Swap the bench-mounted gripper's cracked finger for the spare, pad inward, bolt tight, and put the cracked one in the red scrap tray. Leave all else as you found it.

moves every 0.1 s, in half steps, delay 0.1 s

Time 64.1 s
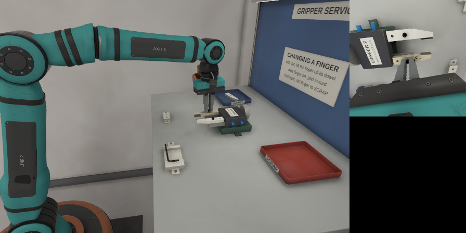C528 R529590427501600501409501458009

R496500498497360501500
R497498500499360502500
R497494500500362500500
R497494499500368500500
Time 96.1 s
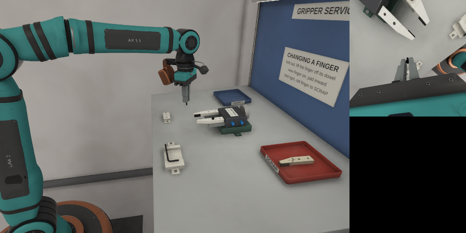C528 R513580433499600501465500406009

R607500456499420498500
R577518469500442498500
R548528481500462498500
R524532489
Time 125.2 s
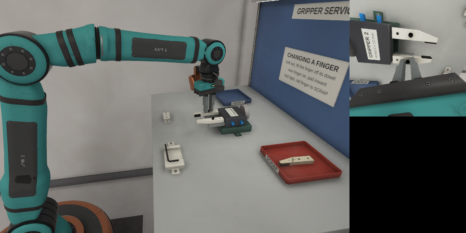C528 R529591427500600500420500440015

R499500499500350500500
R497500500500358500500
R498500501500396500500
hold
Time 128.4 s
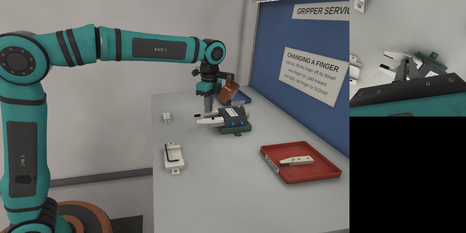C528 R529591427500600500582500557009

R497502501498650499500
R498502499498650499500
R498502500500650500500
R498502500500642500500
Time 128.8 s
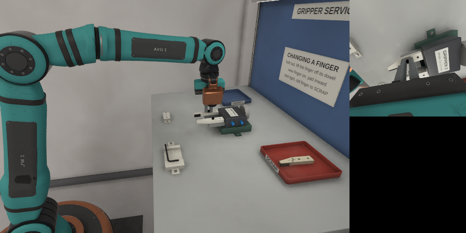C528 R529591427501600499597499477009

R498502501500604500500
R498502501500560500500
hold
hold
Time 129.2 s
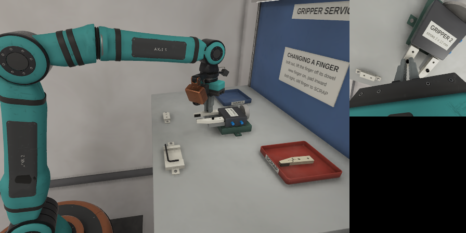C528 R529591427500600499571499430009

hold
hold
R499502499501484501510
R499502499501464501506
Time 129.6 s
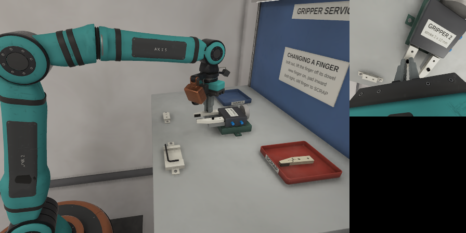C528 R529591427500600499570499428010

R499500499500426500500
R497498500501396499500
R498498501502372499500
R498500501500362500500
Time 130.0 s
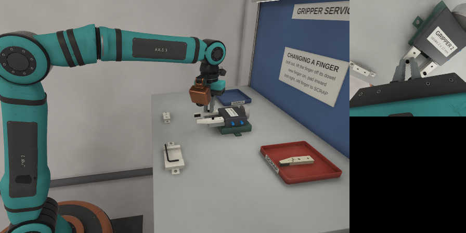C528 R529591427500600500592500462015

R498500501500358500500
R498500500500358500500
R496500500500358500500
R498500499500358500500
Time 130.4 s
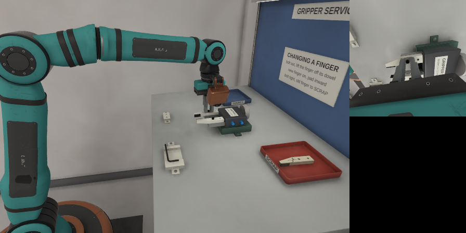C528 R529591427500600500593500538015

R498500499500358500500
R497500500500360500500
R497500500500360500500
R497500499502358499500
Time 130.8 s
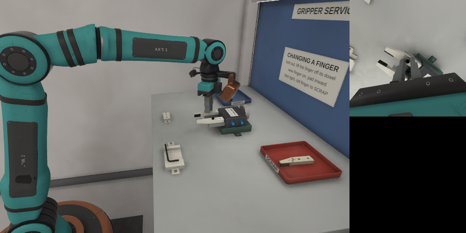C528 R529591427500600499539501592015

R497500499502358499500
R498500498502358500500
R498500500500358500500
R498500499500358500500
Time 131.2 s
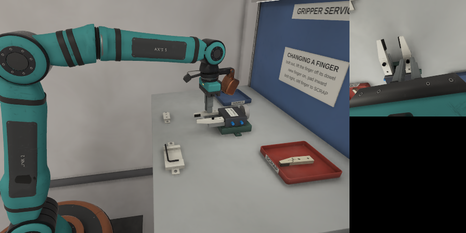C528 R529591427500600500462500592015

R497500501500358500500
R497500500500360500500
R497500500500360500500
R500500500500358500500
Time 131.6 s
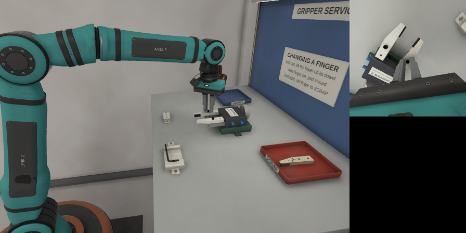C528 R529591427500600500408500538015

R500500500501358502500
R500500500500358502500
R498500500500358502500
R498500499500358500500
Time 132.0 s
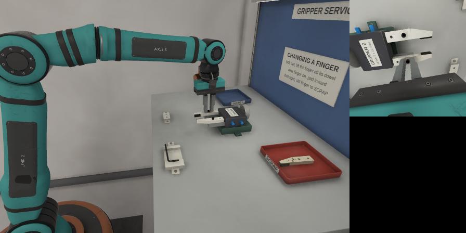C528 R529591427500600500408500462015

R498500499500358500500
R497500500500366500500
R497502500500402500500
hold
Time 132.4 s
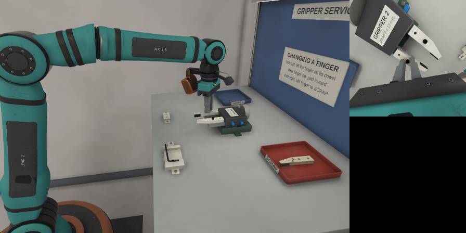C528 R529591427500600500460500408015

hold
hold
hold
hold
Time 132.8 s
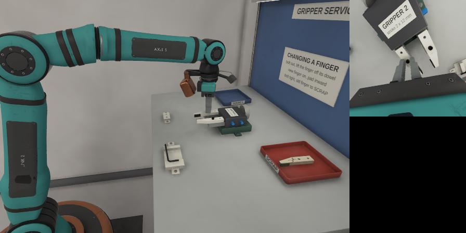C528 R529591427500600500475500403015

R498500500500516500486
R498500501500536500500
R498500501500572500500
R498500501500604500500
R497500499500628500500
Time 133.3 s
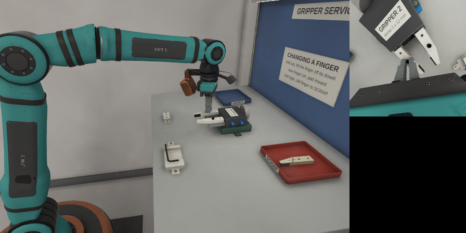C528 R529591427500600500453500412009

R497500499500638500500
R499500499499640499500
R498500499498640499500
R498500499501642498500
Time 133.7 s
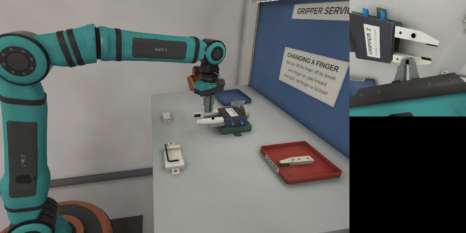C528 R529591427500600500405499467009

R498500500500642498500
R498500500500642498500
R498500500500642498500
R498498501499642498500
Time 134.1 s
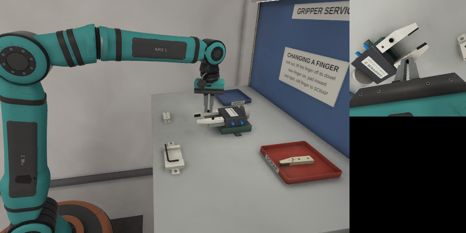C528 R529591427500600500410500544009

R497498499499642498500
R499498499499640499500
R498498499498640499500
R498498499500642500500
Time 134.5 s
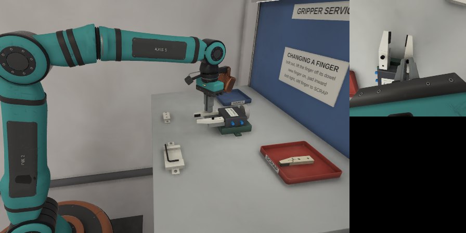C528 R529591427500600500468500595009

R498498500500642500500
R498498500500642498500
R498498500498642498500
R497498499497642499500
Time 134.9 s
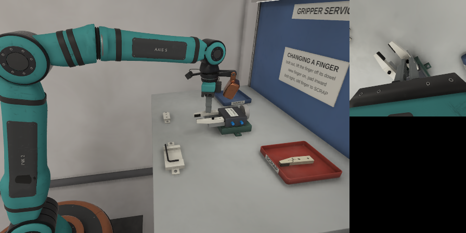C528 R529591427500600500544500590009

R497498499500642500500
R497498500500640500500
R498498499500640500500
R498498499500642500500
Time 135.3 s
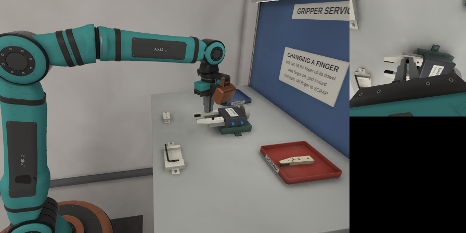C528 R529591427500600500595500532008

R498500500500642500500
R498500500500642500500
R498500500500636500500
R498500501500600500500
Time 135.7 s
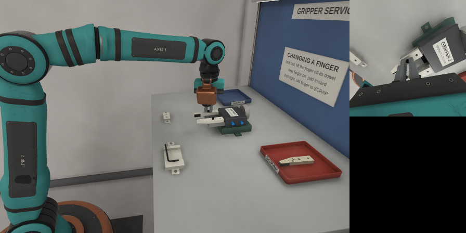C528 R529591427500600500590500456009

hold
hold
hold
hold
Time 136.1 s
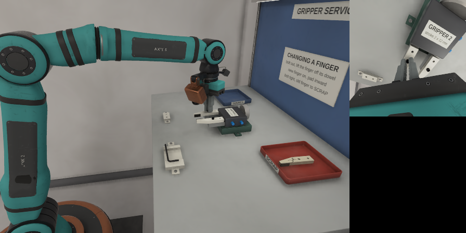C528 R529591427500600500570500429008

R499500499500500500500
R499500499500500500510
R497500500500500500508
hold
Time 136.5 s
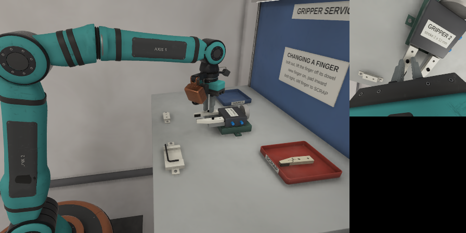C528 R529591427500600500570500429016

hold
hold
hold
R499486499
R496472496501498499500
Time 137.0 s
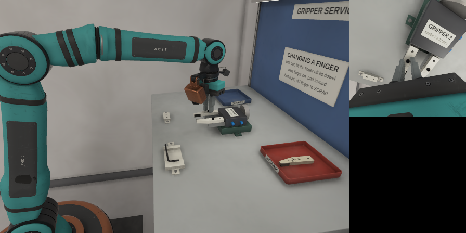C528 R529590427500600500570500429016

R481460482500490494500
R460458464500480489500
R432464438500466480500
R409472415499454473500
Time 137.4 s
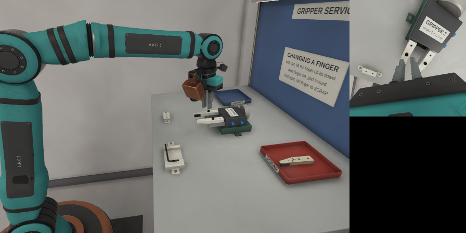C528 R525584423505600500576496435016

R390484396498444467500
R382496386495438464500
R379508383491436463500
R378518381487436462500
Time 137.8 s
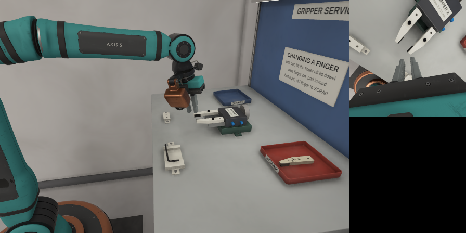C528 R507582405523597503591480463016

R379526383484438461500
R383534385482442462500
R398542397482448465500
R417550414482456470500
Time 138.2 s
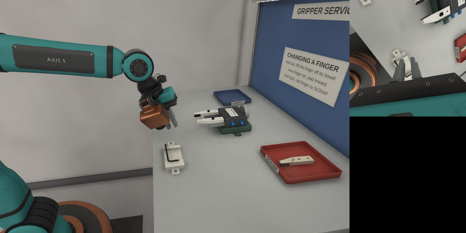C528 R489587387541591506591459496016

R446550440487470478500
R469546463490482486500
R488530481
hold
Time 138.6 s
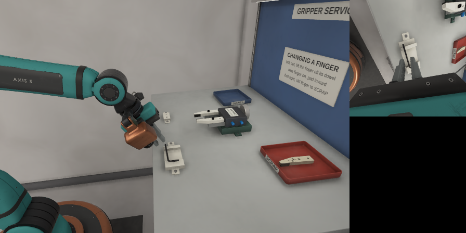C528 R482594379549587507586450512016

hold
hold
R498502500
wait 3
R504512499500498500497
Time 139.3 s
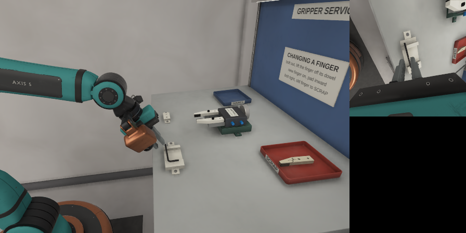C528 R482595379549587507586450512016

R510522499
R518536501
R522540503
R522540503
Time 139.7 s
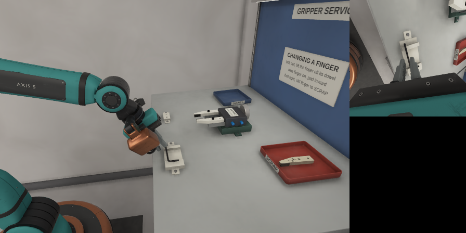C528 R484599379549587508586450513013

R518534503
R512524500
hold
hold
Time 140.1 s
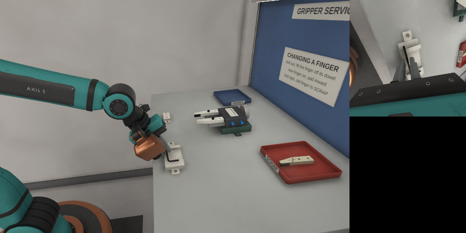C528 R487604380549587508586450513013

hold
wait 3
R498500500500500500487
hold
hold
